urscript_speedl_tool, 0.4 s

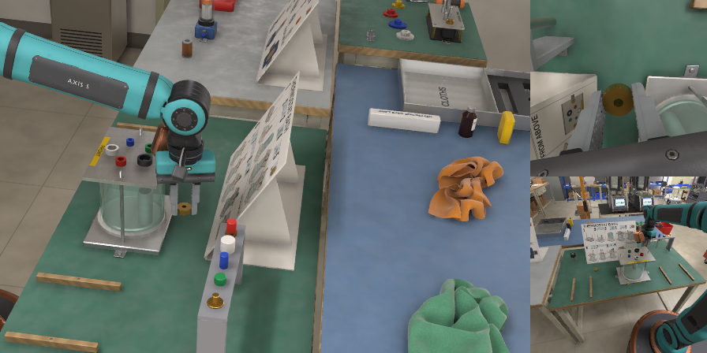R -92 927 1305, 0 100 -1, -98 0 -18, 28. Camera 1841, 4 54 84, 100 -7 0

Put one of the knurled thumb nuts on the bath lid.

speedl(in_tool([-0.072, 0.105, -0.133, 0.02, 0.01, -1.31]), a=5)
rq_move(216)
